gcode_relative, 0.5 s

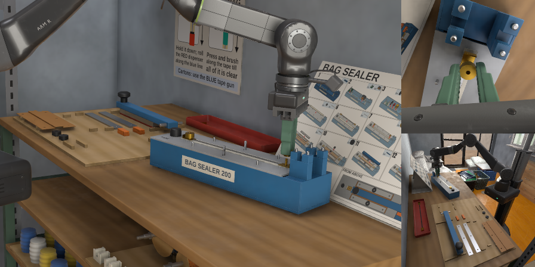R 506 -542 117, 0 0 -100, -94 -34 0, 19. Base. Camera -607 -1275 461, 73 64 -24, 67 -75 4

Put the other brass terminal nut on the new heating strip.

G91 G1 X1.4 Y0.7 Z-5.2 A0.0 B0.0 C0.0 S0.0
